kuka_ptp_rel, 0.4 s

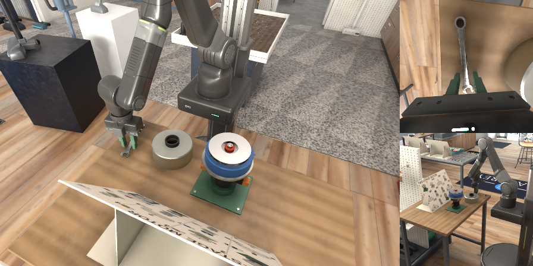R joints 12 46 100 0 34 157, 471 -150 15, 0 0 -100, -20 98 0, 30. Torso joints 453. Base. Camera 884 291 614, -67 -28 -69, -42 91 4

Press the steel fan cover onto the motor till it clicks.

PTP_REL {A1 -0.03, A2 -2.12, A3 -0.08, A4 0.01, A5 2.23, A6 -0.23}
